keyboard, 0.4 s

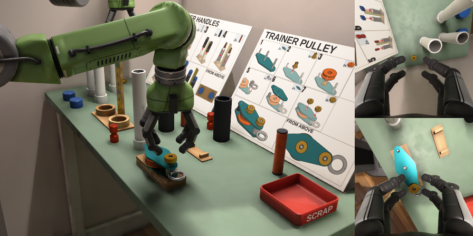R -16 366 728, -2 99 14, 99 0 16, 33, tips 19 -25 146, 18 24 147, -18 25 146, -18 -25 146. L -195 262 1387, 1 100 -4, -95 0 -31, 36, tips 18 26 147, 18 -26 147, -18 -26 147, -18 26 147. Base. Camera 455, 0 39 92, 100 0 0

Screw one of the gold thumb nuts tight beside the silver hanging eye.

R> a5 s2 q19 x9 thumb 0 5 -1 index 0 -5 0 middle 0 -5 0 ring 0 5 -1
